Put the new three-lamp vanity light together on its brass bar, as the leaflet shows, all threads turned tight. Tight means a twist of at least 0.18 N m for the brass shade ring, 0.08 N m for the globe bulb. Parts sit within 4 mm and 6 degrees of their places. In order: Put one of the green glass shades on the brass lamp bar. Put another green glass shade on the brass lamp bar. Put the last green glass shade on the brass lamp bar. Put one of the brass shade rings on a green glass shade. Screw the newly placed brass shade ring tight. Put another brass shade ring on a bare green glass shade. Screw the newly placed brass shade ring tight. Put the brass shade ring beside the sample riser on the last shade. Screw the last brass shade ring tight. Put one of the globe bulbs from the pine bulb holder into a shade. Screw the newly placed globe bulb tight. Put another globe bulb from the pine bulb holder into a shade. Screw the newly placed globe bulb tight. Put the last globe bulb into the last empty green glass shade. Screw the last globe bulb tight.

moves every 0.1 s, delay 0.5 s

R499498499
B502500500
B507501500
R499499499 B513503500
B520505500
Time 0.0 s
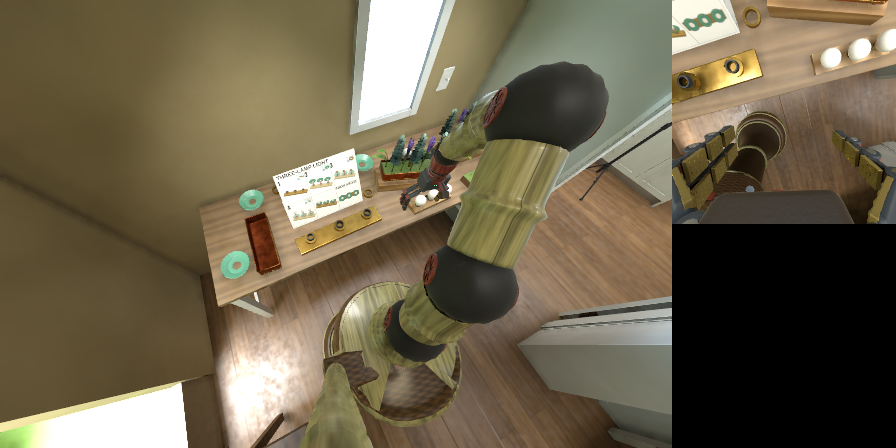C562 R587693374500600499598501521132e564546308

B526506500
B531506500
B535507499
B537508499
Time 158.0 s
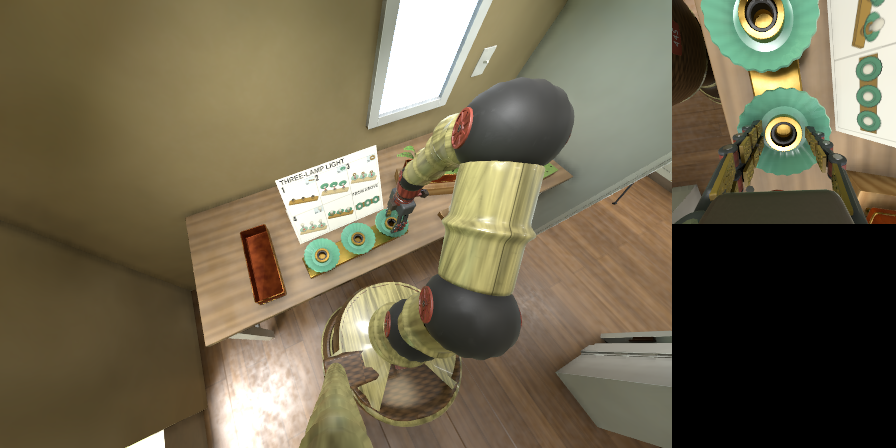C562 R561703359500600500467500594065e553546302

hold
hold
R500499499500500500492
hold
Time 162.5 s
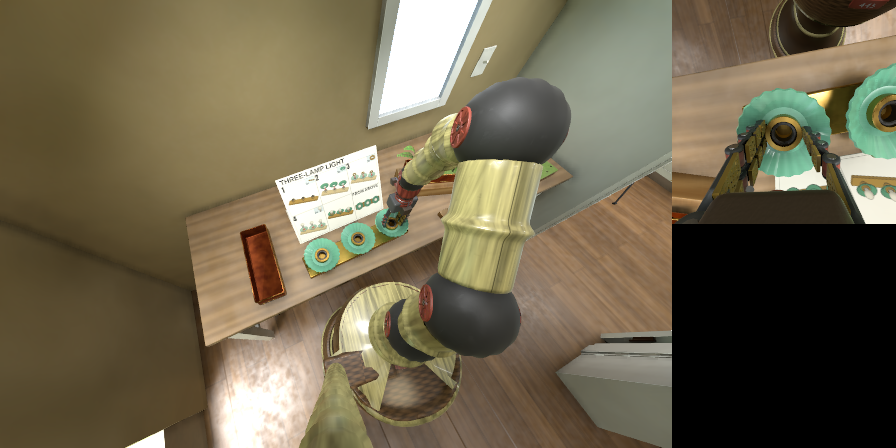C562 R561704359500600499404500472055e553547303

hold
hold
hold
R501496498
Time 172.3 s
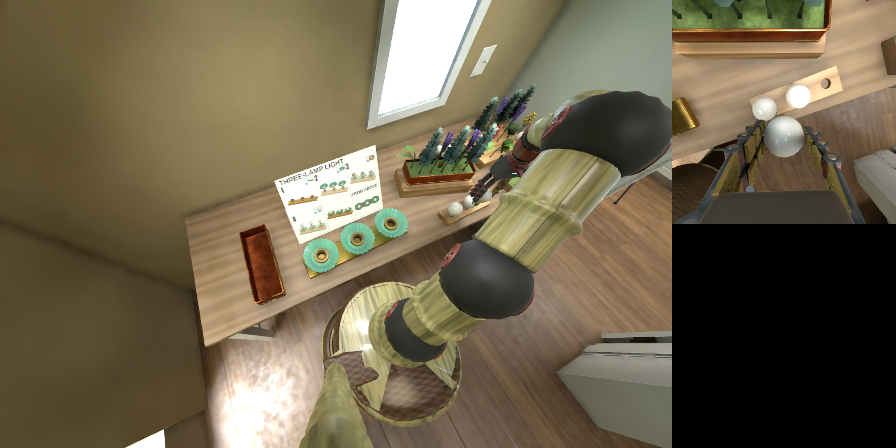C562 R641677372501600501599499516056e586552305

R442499489500481501500
R442498493500482501500
R441498497499482501500
R441500500499481501500
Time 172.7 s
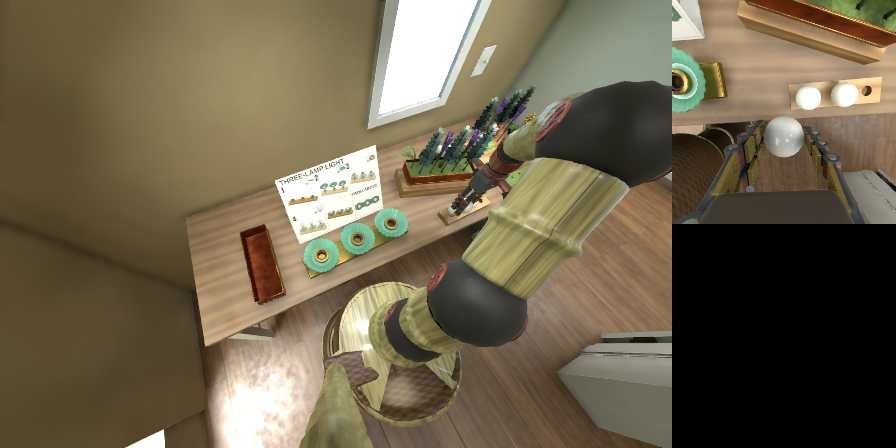C562 R619677361501600500590499543056e573543295

R441502501500481501500
R443503502500483501500
R449505501500489502500
R457509501500494502500
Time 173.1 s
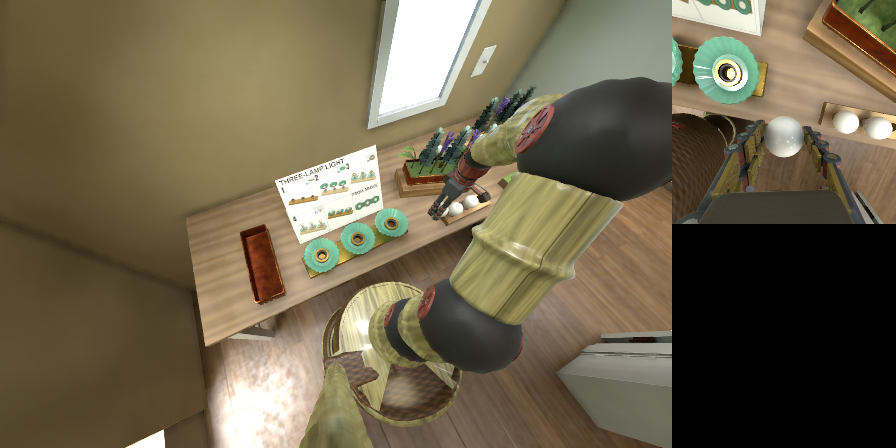C562 R596677357501600500576499565056e562539288

R469513502
R481515501
R491510501
hold
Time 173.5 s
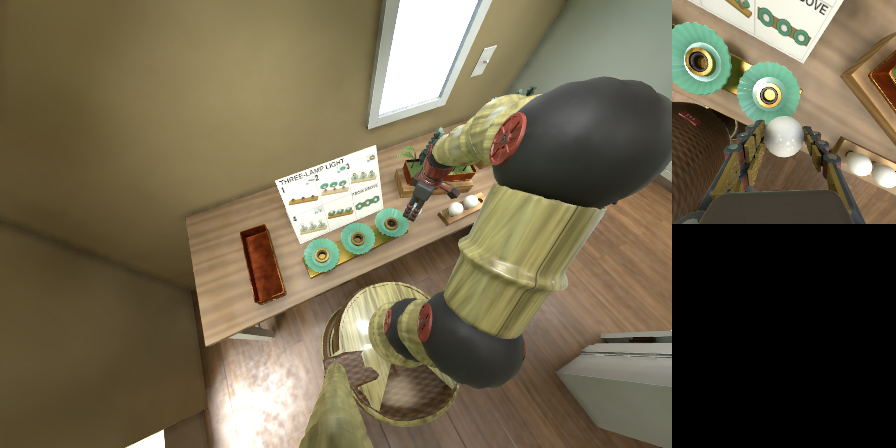C562 R572679358502600500557499582056e554537285

hold
hold
hold
hold
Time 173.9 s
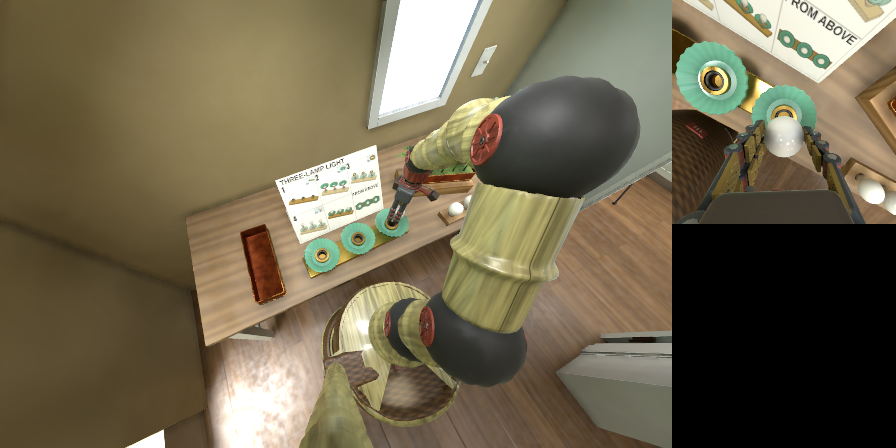C562 R561685359500600499554500584056e551539288

R501499500
hold
R501499499
hold
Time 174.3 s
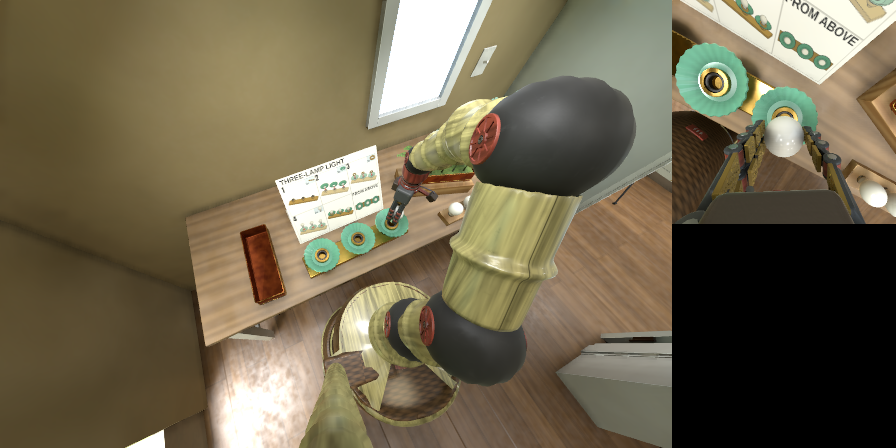C562 R560685359500600500554500584056e550539289

hold
R500499499
R501501499
R501503499
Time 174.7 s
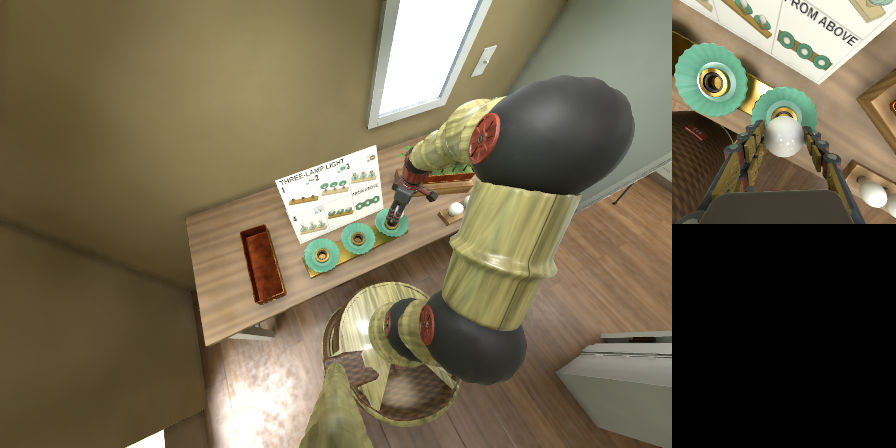C562 R561685359500600500554500584056e550539289

R501504499
R501505499
R500505498
R500504498
R500504499
R500504499
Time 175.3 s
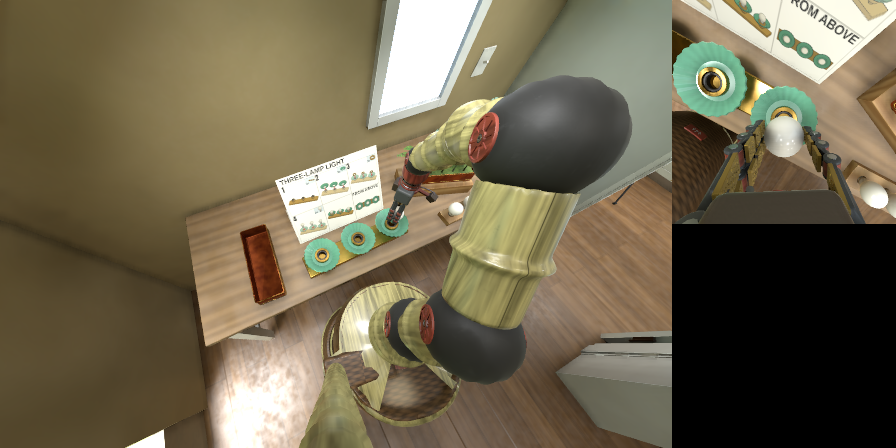C562 R561686359500600500554500584056e551539290

R500504499
R500504499
R500504499
R500504499
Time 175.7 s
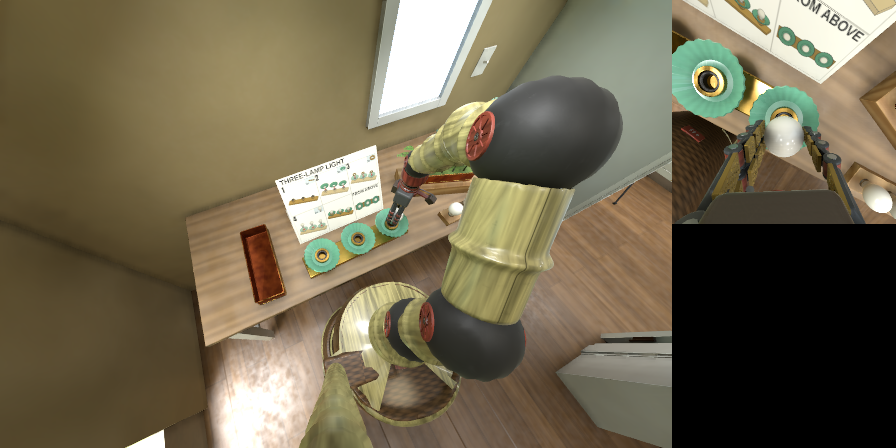C562 R561689359500600500554500584056e551540291

R501504499
R501504499
R500502499
R500500499
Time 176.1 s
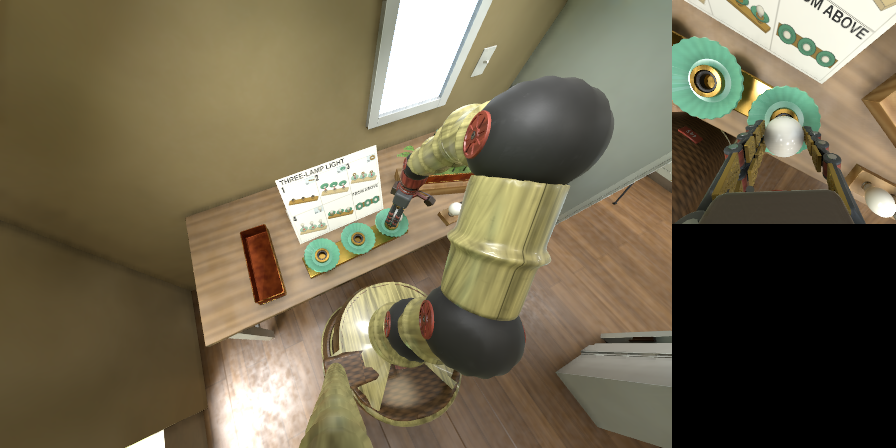C562 R561691359500600500554500584056e551541293

hold
hold
R500500499501523500500
R500500499501545500500
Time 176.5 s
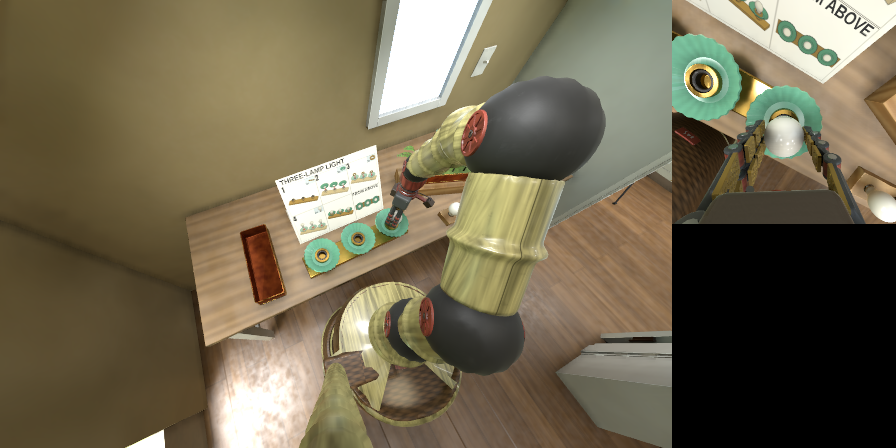C562 R561693359500600500554500584056e552542295

R500500499500555500500
R500500499500556501500
R500500499501556501500
R500500499501556501500
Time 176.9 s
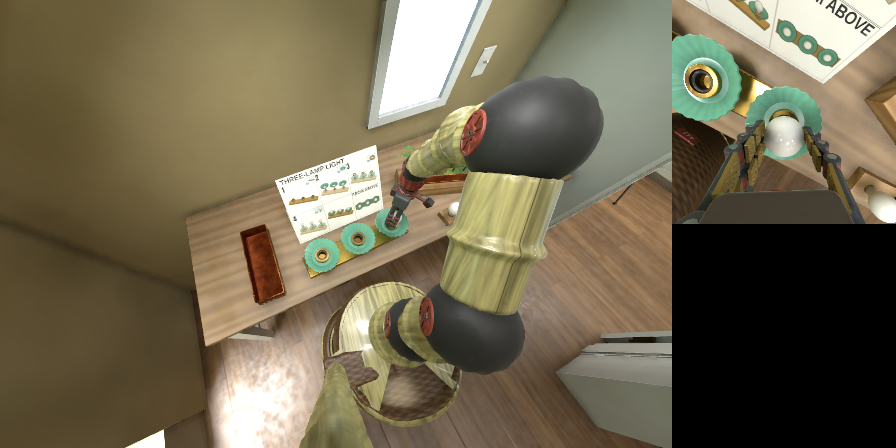C562 R561693359500600500554500584056e551542295

R500500499500556501500
R500500499500556501500
R500500499500556501500
R500500499501556501500
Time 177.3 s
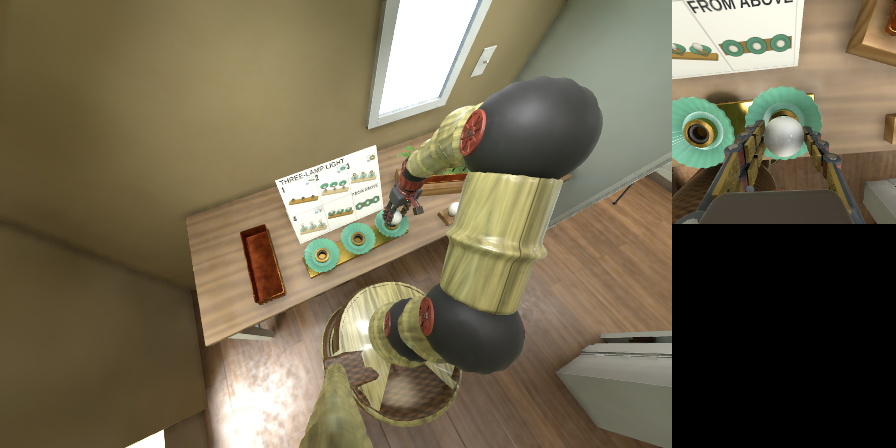C562 R561694359500600500596500528056e551542295

R500500499501556501500
R500500499501555501500
R500500499501555501500
R500500499502556501500
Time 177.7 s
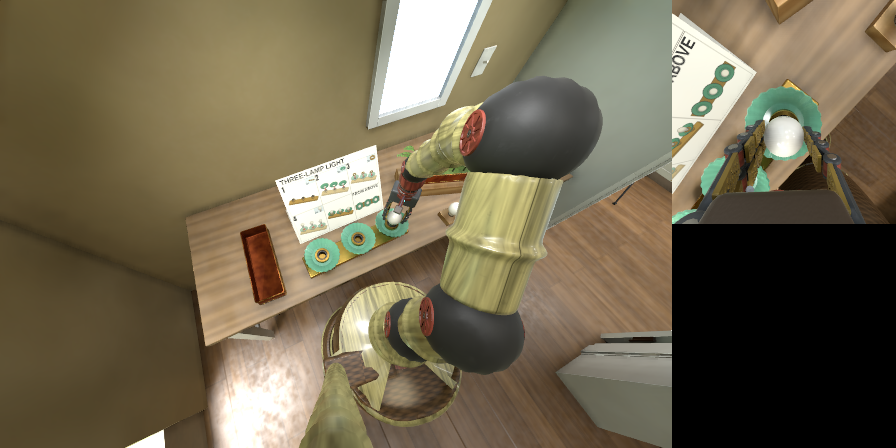C562 R561694359501600500586499449056e551542295

R500500499502556501500
R501500499501556501500
R501500499501556500500
R500500499501556500500
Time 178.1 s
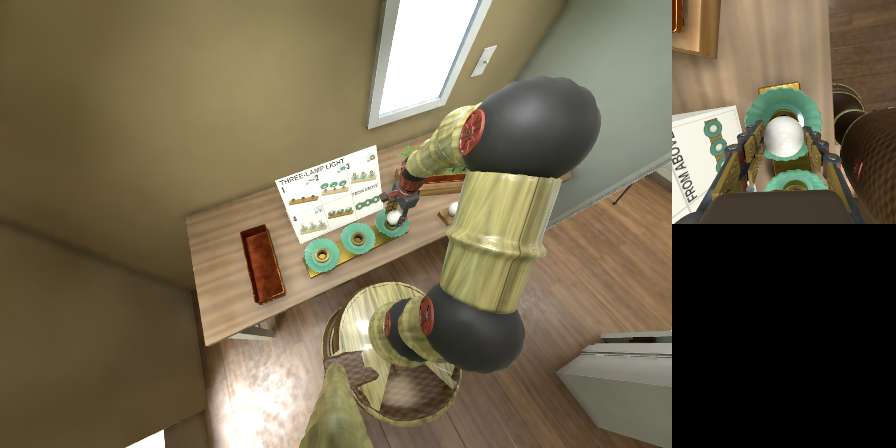C562 R561694359501600499523499403056e551542295

R500500499500556500500
R500500499500552500500
R500500499500533500500
hold
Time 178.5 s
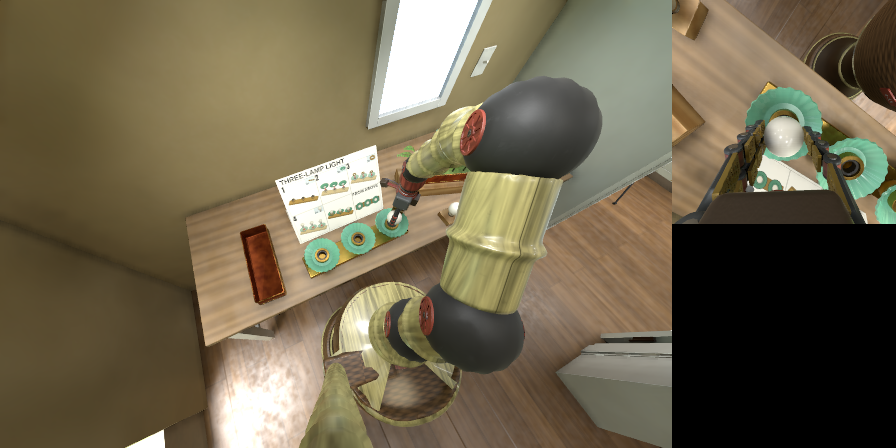C562 R561694359500600500445499416056e552542295

R501500499501502500500
hold
R500500499500500500500
hold
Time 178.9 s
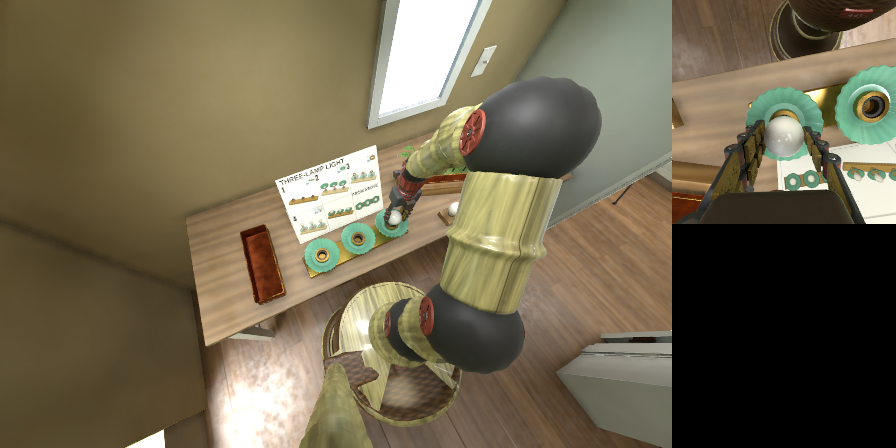C562 R561694359500600500402500481056e551543295

hold
R500499499
hold
hold
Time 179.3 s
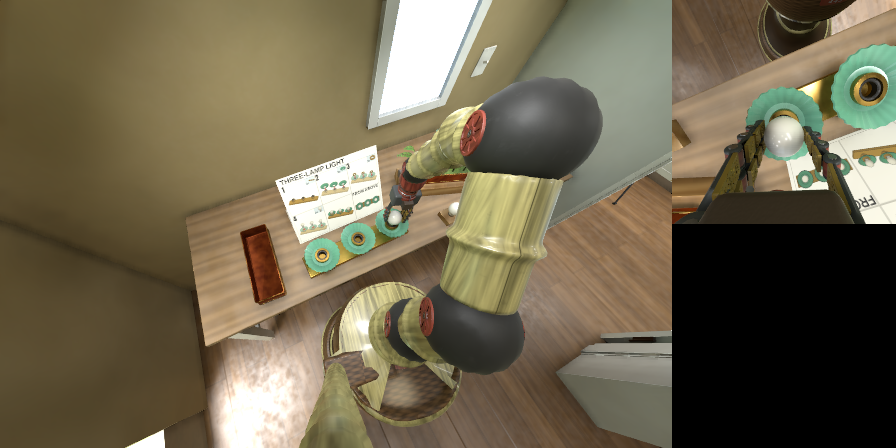C562 R561694359500600500400500492056e552542295

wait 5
R500498499500500500510
hold
hold
hold
R500499499
hold
hold
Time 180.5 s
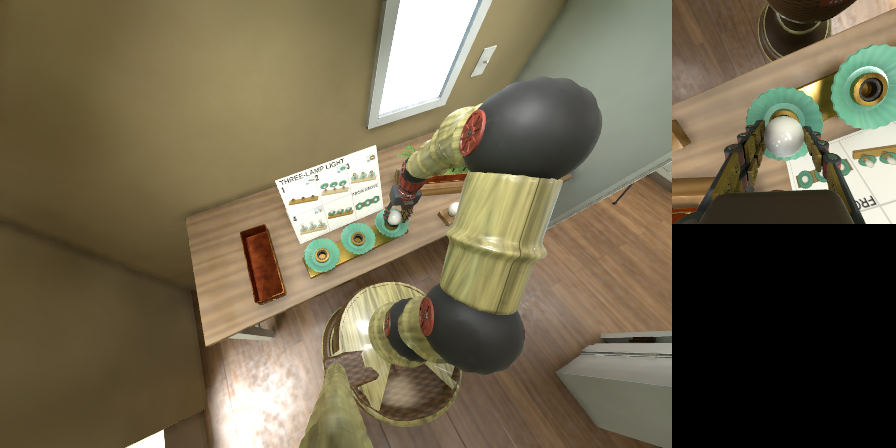C562 R561694359500600500400500492056e551542295

R500499499500486500500
R501499499500463500500
R501499499500448500500
R500499499500444500500
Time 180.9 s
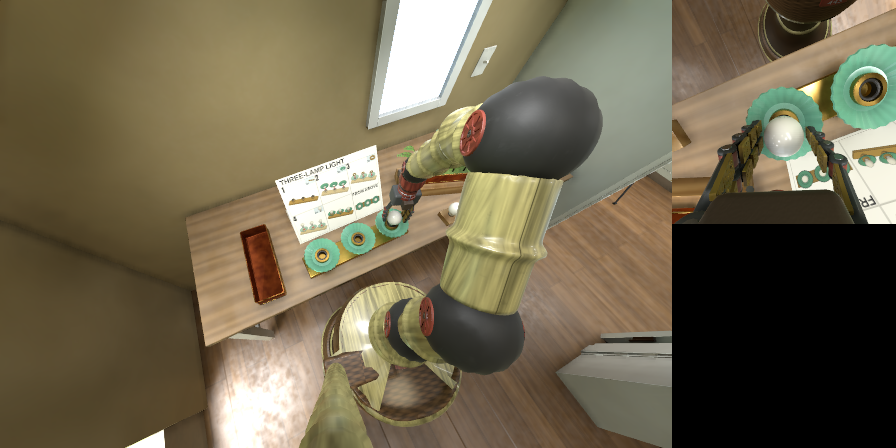C562 R561694359500600500400500492066e551542295

R500499499500444499500
R500499499500443499500
R500498499500443500500
R500498499500443500500
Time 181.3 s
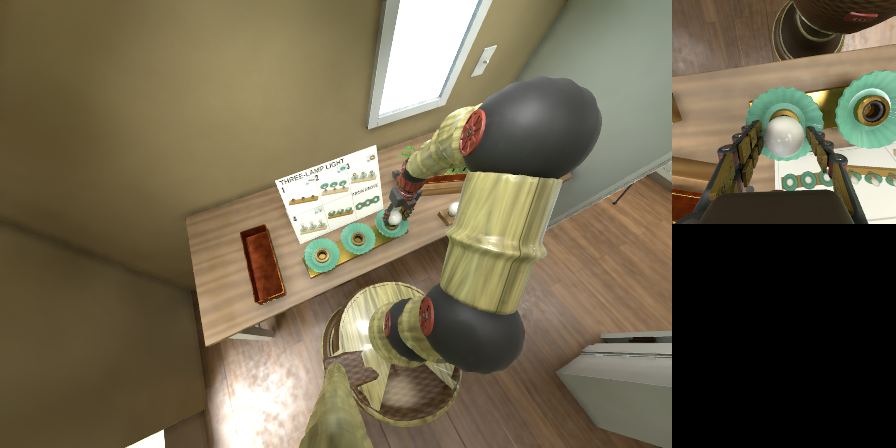C562 R561694359500600500409500458066e552543295

R501498499500444499500
R500499498500444499500
R500499499500444500500
R500499499500443500500
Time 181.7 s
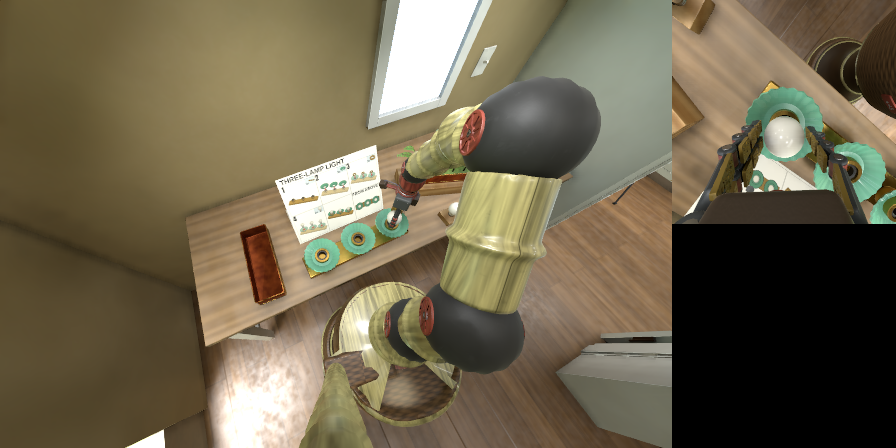C562 R561694359500600500470500405066e551543295

R500498499500443499500
R500498499500443499500
R500498499500444499500
R501499499500444500500
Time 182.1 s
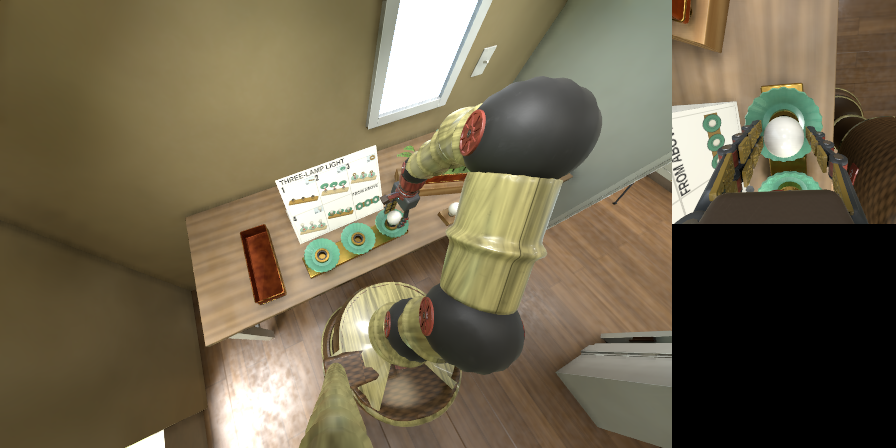C562 R561694359500600500549500413066e551542295

R500499499500444500500
R500499499500443499500
R500498499500443499500
R500498499500444499500
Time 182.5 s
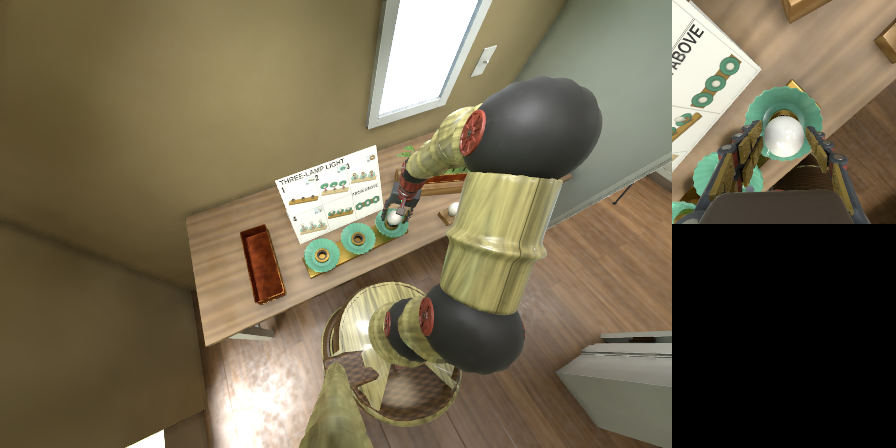C562 R561694359500600500598500478066e551542295

R500498500500444500500
R500499499500443500500
R501499499500443499500
R501499498500444499500
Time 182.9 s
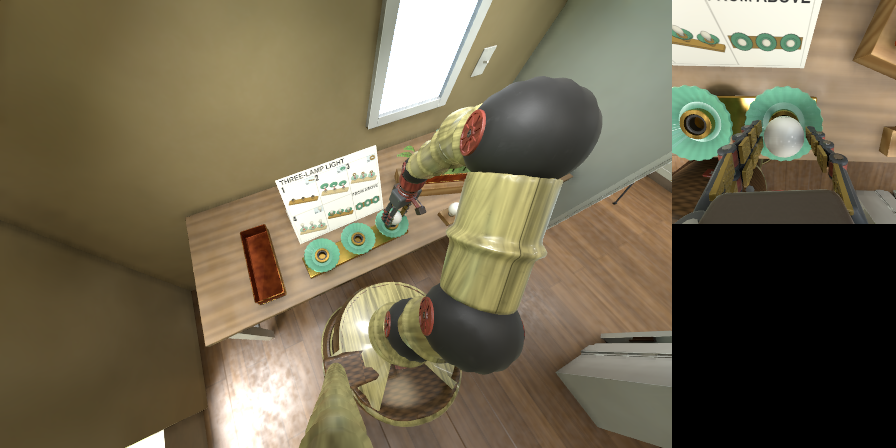C562 R561694359500600500582500557066e551542295

R500498499500444499500
R500498499500443500500
R500498499500443500500
R500499499500444500500
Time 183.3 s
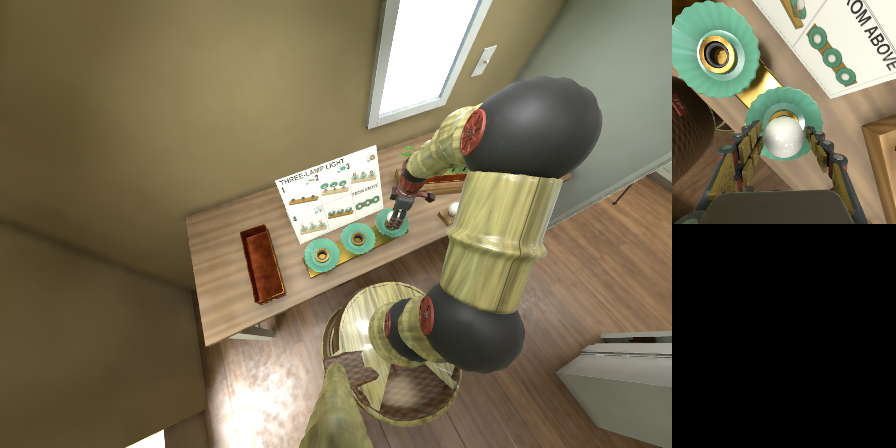C562 R561694359500600500513500599066e552542295

R500499499500458499500
R500499499500480500500
hold
R500498499501500500487
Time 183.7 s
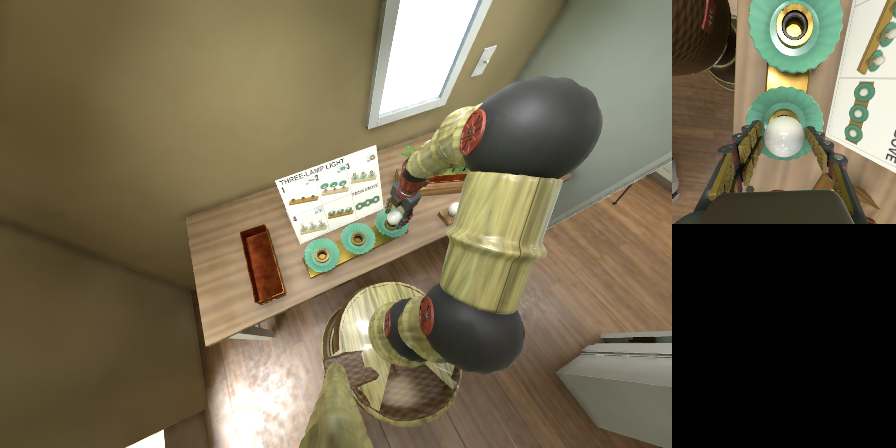C562 R561694359500600500436500577066e552542295

hold
hold
hold
hold
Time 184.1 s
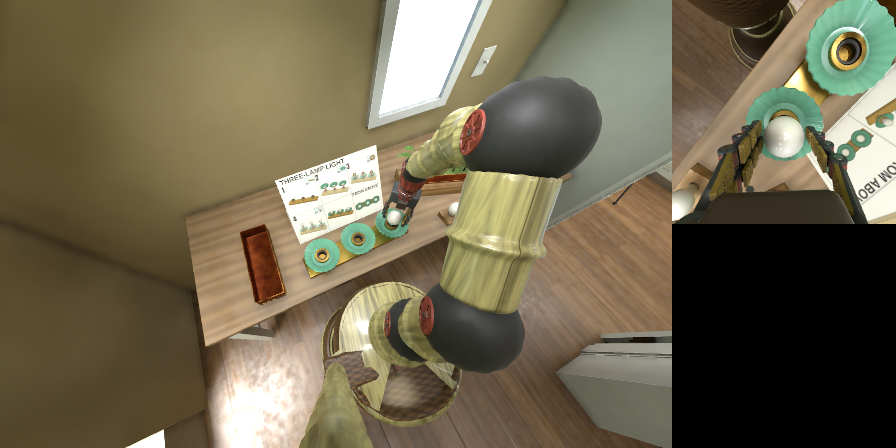C562 R561694359500600500407500537066e552542295

hold
hold
R500499499500515500496
R500499499500537501500
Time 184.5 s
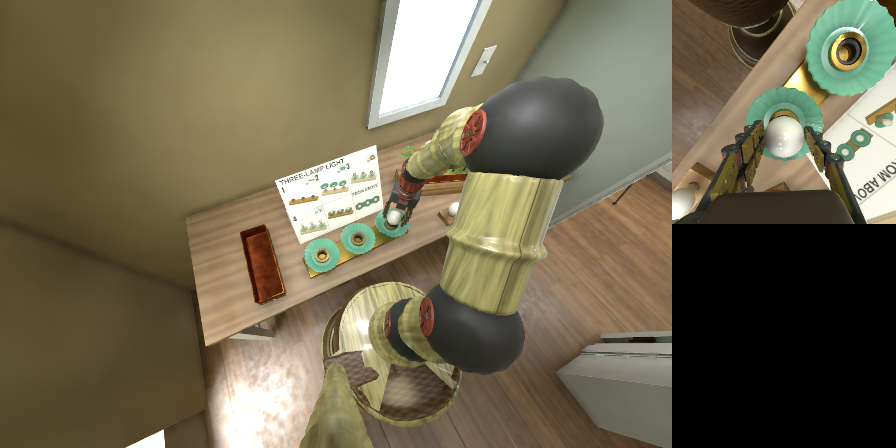C562 R561694359500600500407500538057e551542295

R500499499500552501500
R500499499500556501500
R500499499500556501500
R500499499500556501500
R500499499501557501500
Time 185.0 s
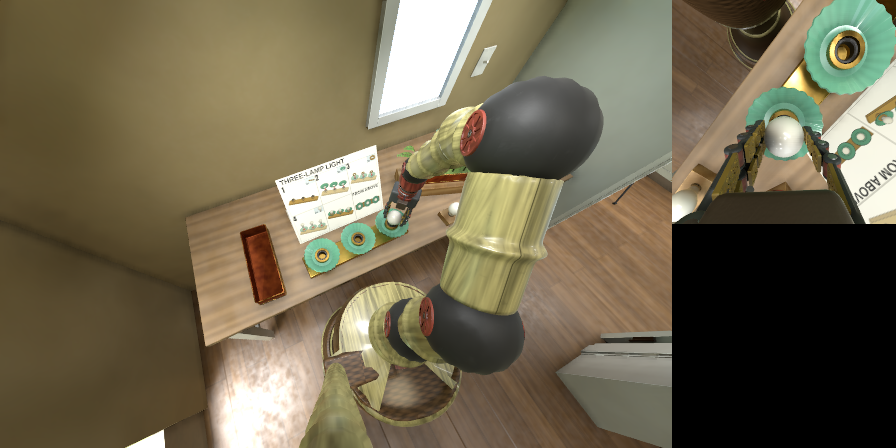C562 R561694359500600500411500545056e551542295

R500499499501557501500
R500499499501556501500
R500499499501556500500
R500499499500556500500
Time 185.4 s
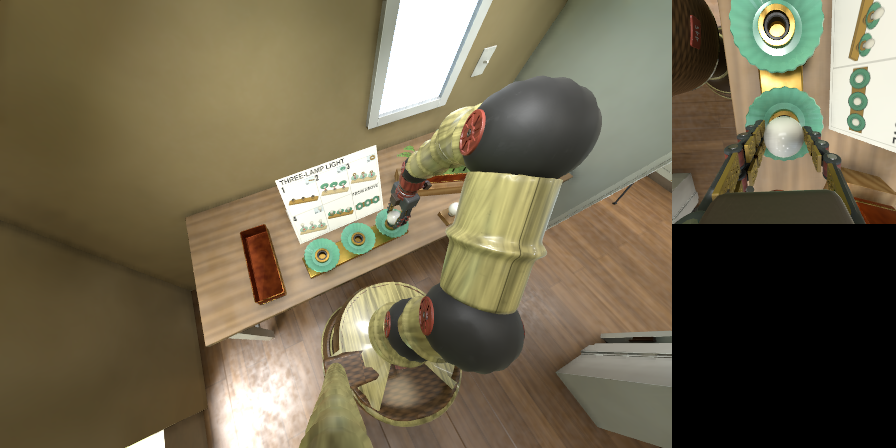C562 R561694359500600500468501595056e551542295

R500499499500557500500
R500499498501557501500
R500499498501556501500
R500499498500556501500
